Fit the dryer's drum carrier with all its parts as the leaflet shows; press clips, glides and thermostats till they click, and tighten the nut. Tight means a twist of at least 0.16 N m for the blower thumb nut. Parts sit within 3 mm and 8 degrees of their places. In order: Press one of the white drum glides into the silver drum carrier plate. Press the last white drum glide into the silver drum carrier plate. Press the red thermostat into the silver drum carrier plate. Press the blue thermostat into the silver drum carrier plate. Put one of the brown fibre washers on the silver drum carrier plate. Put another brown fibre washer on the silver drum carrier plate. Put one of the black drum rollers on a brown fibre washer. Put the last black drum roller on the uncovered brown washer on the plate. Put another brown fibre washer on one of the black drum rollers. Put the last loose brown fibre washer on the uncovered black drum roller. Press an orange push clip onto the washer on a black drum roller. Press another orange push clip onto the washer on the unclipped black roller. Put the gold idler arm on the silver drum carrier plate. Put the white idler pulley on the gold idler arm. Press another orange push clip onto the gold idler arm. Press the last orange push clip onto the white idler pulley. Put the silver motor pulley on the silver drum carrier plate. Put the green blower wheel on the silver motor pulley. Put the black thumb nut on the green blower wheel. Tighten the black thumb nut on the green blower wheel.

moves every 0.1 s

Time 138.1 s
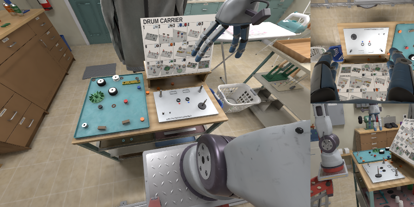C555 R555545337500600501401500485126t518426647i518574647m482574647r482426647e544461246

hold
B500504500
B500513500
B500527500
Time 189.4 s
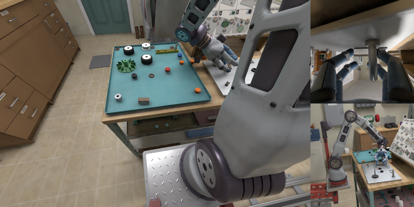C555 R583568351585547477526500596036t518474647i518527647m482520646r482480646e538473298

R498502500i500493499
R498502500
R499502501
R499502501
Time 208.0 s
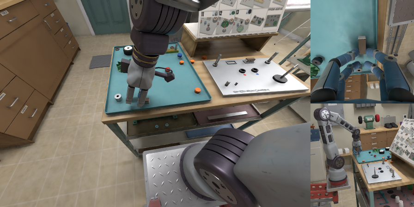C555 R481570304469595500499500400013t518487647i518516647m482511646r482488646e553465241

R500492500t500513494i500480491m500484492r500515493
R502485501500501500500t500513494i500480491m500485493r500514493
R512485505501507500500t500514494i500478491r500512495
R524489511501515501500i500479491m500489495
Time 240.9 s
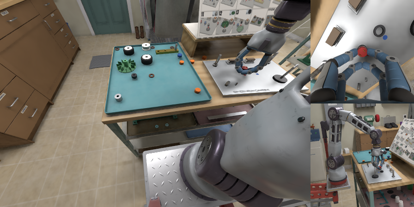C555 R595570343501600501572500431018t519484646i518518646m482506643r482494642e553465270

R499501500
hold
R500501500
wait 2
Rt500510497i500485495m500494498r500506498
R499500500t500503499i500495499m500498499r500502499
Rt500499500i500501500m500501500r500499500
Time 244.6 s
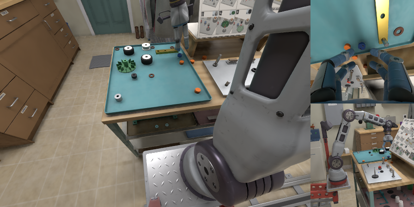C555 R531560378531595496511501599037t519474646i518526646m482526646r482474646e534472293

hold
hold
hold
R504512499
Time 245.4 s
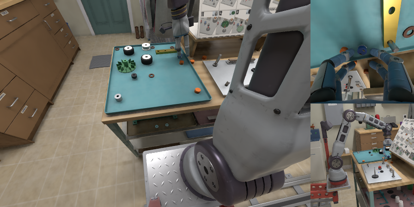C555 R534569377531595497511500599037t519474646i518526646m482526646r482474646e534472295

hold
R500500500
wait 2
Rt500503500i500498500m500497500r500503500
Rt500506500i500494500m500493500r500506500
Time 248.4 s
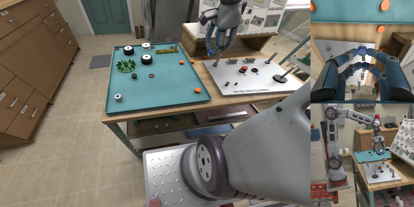C555 R564554354520598508477496597018t519483646i518518646m482505642r482493642e543464261

R551499483503483499500
R552501488502484498500
R553503494502484497500
R553506499501485496500
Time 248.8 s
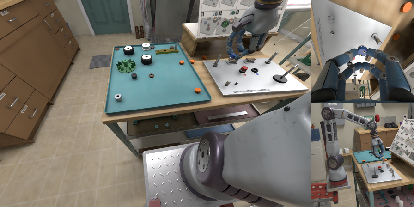C555 R585554350519597516456494589018t519483646i518518646m482505642r482493642e543463255

R553508502500485495500
R553511504500487495500
R551511504500489495500
R549512504499491496500
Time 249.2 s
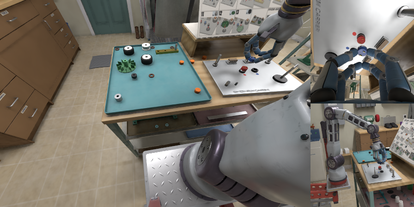C555 R606558351522596520441497580018t519483646i518518646m482505642r482493642e548464262

R541510503499493497500
R531509503499496497500
R519504502
R508502501
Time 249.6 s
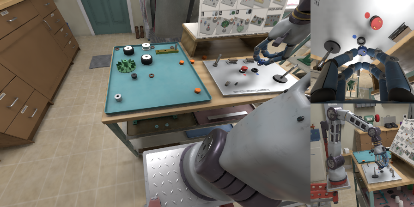C555 R618561352524595520436500577018t519483646i518518646m482505642r482493642e553465268

R502500500
hold
hold
R498507498
R497513497
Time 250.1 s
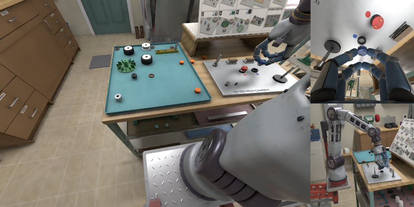C555 R618562351524595520437500577018t519483646i518518646m482505642r482493642e553465268

R497514497
R498511498
R499509499
R500509500
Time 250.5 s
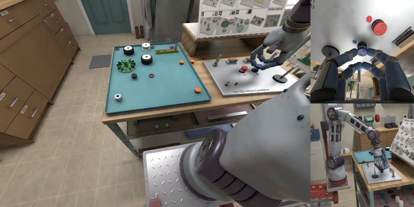C555 R617566350524595520437500577018t519483646i518517645m482505642r482493642e554465269

R500510500
R500512501t499514495i500483495
R501508501
hold
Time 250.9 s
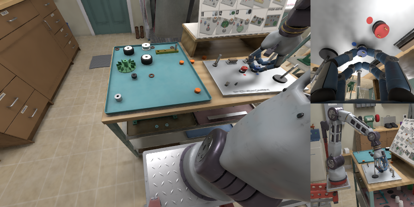C555 R617569351524595519437500577018t518483646i518517646m482505642r482493642e555465270

R500501500
R500499500i500482493
hold
R500499501
Rt500512495i500484494m500495498r500505498
hold
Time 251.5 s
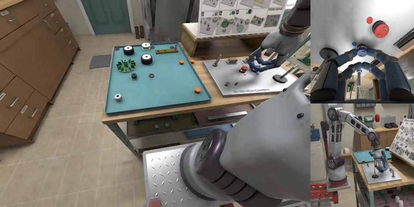C555 R617569350524595519437500577019t518483646i518518646m482505642r482493643e554465270

Rt500514495i500483493m500493497r500507497
Rt500507497i500491497m500496498r500504498
R500499500t499500500i500499500m500499500r500501500
Rt500499500i500501500m500501500r500499500
R500499500
Rt500499500i500501500m500501500r500499500
Rm500501500r500499500
R500496500t500495499i500505499m500505500r500495500
R500489500t500492500i500508500m500515502r500487502
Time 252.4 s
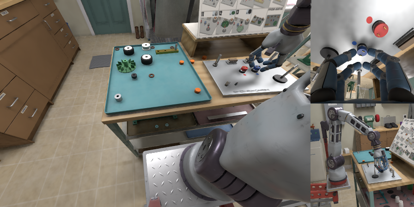C555 R617567350524595520437500577028t518478646i518521646m482509643r482489643e554465269

R497481501501500499500t500494500m500516503r500486503
R490477502503500499500i500504501m500514503r500488503
R477476504505500500500i500501500r500493502
R463477507505500501500m500504501r500496501
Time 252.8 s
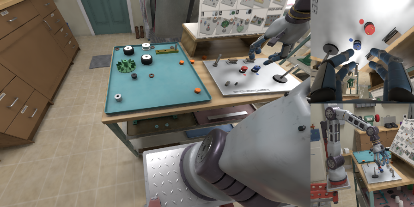C555 R611558352525594524437497577037t518473647i518527646m482525646r482475646e550464264

R453479509505501503500
R450481509504502504500
R449482510504503506500m500501500
R448484510503504507500
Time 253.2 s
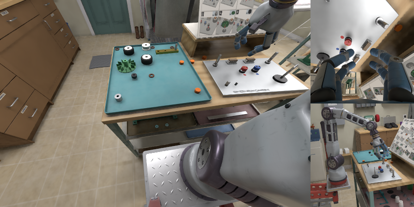C555 R590550356520594529440489579037t518473647i518526646m482526646r482474646e544463255

R447487511502505508500
R447490511500506508500
R447493511499506509500
R446496511498507509500
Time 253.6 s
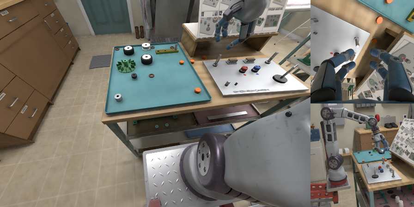C555 R569547360512595527448483584037t518473647i518526646m482526646r482474646e543463253

R446499512497507509500
R446502512495507509500
R447506514493508508500
R448510517492508507500
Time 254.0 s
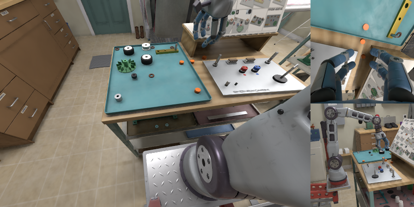C555 R547548365505598519460484590037t518473647i518526646m482526646r482474646e543464260

R451515523492509506500
R455518529492510505500
R460521534492510503500
R464522537492510502500
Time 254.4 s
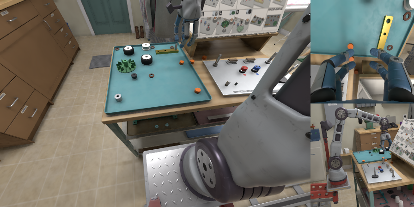C555 R529555376502600507473493596037t518473647i518526646m482526646r482474646e540466279

R468523538493509502500
R470523538495508502500
R475520532497506501500
R481515525498504501500
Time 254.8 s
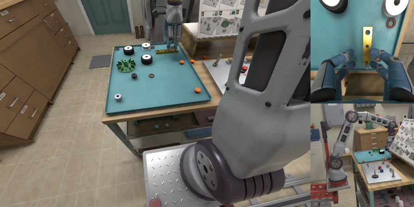C555 R517563390501600500483500599037t518473647i518527646m482526646r482474646e535474300

R488508515
R495504506500501500500
R499501501501501500500
hold
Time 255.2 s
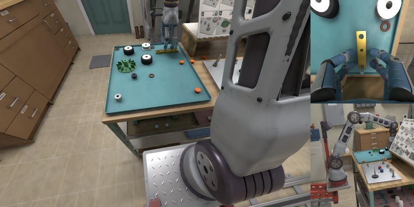C555 R515565393500600500485501599037t518473647i518527646m482526646r482474646e533477304

hold
R501509499
R501518498
R500521498
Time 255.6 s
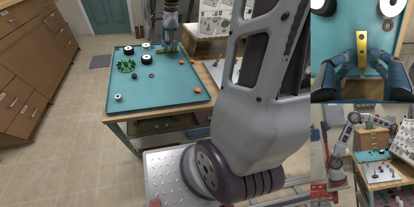C555 R515570392500600500485500599037t518473647i518526646m482526646r482474646e533477305

R500516499
R500509500
hold
R500500500
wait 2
R500501500t500503500i500497500m500497500r500503500
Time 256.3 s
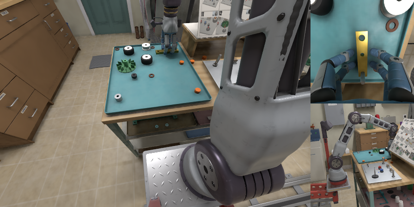C555 R515573392500600500485500599037t518473647i518526646m482526646r482474646e533478306

Rt500507500i500494500m500494500r500507500
R500501500t500510500i500491500m500491500r500505500
Rt500505500i500496500m500496500r500505500
Rt500504500i500496500m500496500r500505500
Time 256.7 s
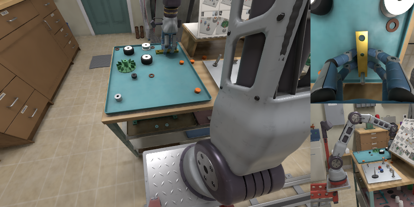C555 R515573392500600500485500599024t518481647i518520646m482520647r482480647e533478306

Rt500505498i500494498m500494498r500506498
Rt500513495i500482493m500482493r500517493
R500499500t500521490i500471486m500471486r500528486
R500492500t500523489i500468484m500468484r500530485
R500484500i500469485m500469485
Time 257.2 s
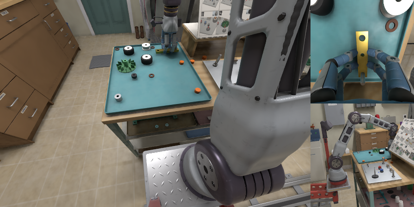C555 R515571392500600500485500599020t518483646i518519646m482518646r482483646e533478306

R500477500t500521490r500529486
R500476499m500470485
R500487490
R500501481
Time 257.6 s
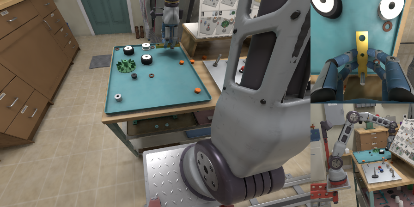C555 R515565390500600500485500599020t518483646i518519646m482518646r482482646e533476302

R499511471
R499513467
R500513471
R500512480
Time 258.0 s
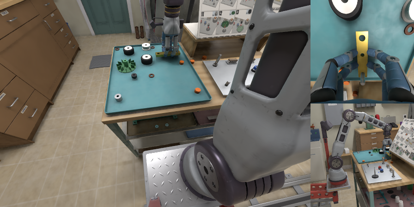C555 R515570378500600500485500599020t518483646i518519646m482518646r482482646e534472294

R500510490
R500509496
hold
R500502500
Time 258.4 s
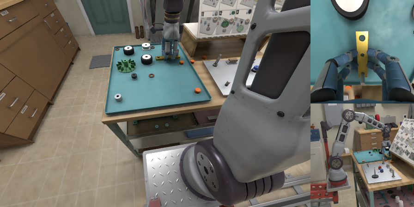C555 R515573376500600500485500599021t518482646i518519646m482519646r482482646e534471293

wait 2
Rt500511496i500484494m500484494r500515494
R500499500t500501500i500499500m500499500r500501500
Rt500499500i500501500m500501500r500499500
hold
Rt500500499
R500498500t500499500i500500499m500500499r500500499
R500492500t500495500i500504500m500504500r500496500
R499485501500501500500t500490500i500510500m500510500r500490500
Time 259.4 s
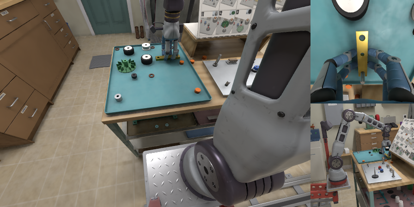C555 R515572376500600500485500599027t518479646i518522646m482521646r482480646e534471293

R496482503500507500500t500488500i500513501m500513501r500487501
R493483505500514500500t500489500i500512500m500513500r500487500
R488489508500522500500i500507500m500507500r500492500
R485495511500529500500r500496500
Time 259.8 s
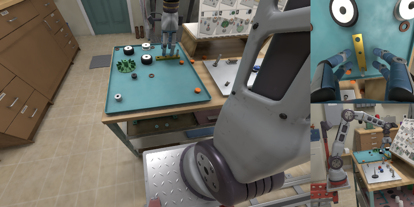C555 R513565378500600500503500600053t518466646i518535646m482535646r482466646e534471292

R482499513500533500500
R482499513500534500500
R482499513500534500500
R482500512500533500500
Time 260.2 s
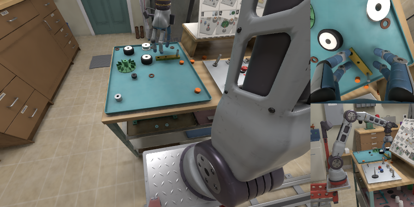C555 R505565384500600500548500588055t518465646i518536646m482535646r482465646e530474298

R482500512500533500500
R482500513500534499500
R483499513500534499500
R482499512500534500500
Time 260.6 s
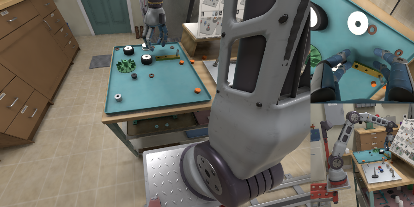C555 R498565389501600499583500556055t518465646i518536646m482535646r482465646e527477303

R482499512501534500500
R482500513501534500500
R482499513500533500500
R482499513500533500500
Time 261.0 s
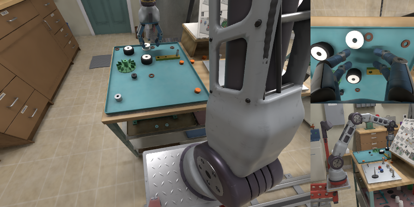C555 R491564394500600500599500512055t518465646i518536646m482535646r482465646e523481308

R483499512500532500500
R484500511500530500500
R487500509500524500500
R491500506501517500500
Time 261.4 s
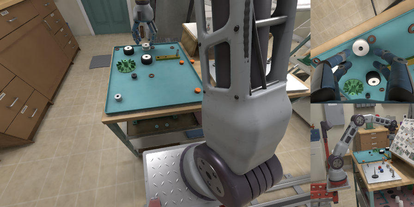C555 R484564398500600499596500472055t518465646i518536646m482535646r482465646e519485313

R496500503501509500500
hold
hold
hold
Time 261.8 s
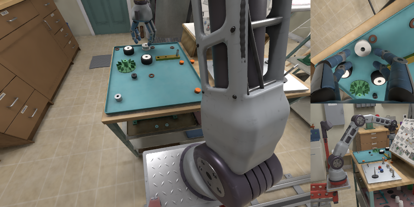C555 R483564399500600500593500464055t518465646i518536646m482535646r482465646e519485313

R500509498
R501518497
R500521497
R500516499
